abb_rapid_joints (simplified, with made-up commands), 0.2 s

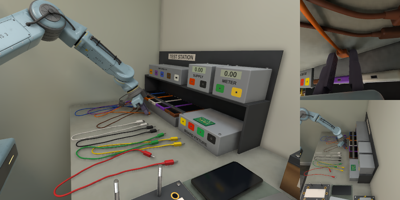R joints -43 55 -31 86 -9 28 50, 684 199 16, 47 -25 -85, 46 89 0, 22. Torso joints 490. Base. Camera 380 -433 275, 44 85 -28, 89 -45 2
MoveAbsJ [-43.3,54.8,-31.3,86.1,-9.4,28.1,50.4], v10, fine, tool0;
g_MoveTo 22.5;
Set_torso [490.2];
Set_base [0.0,0.0,0.0];

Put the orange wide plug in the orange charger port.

MoveAbsJ [-43.3,54.8,-31.3,86.3,-9.4,28.0,50.5], v10, fine, tool0;
g_MoveTo 0.9;
Set_base [0.0,-0.2,0.0];
